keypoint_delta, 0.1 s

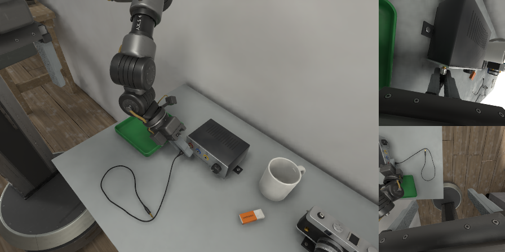R -231 218 247, 0 100 0, -54 0 -84, 110. L 18 532 393, 63 74 -24, 55 -65 -53, 10. Camera 565, 4 73 68, 100 -5 0

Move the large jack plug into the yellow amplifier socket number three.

R497500497501500501501500501 L483500483494507503505494492
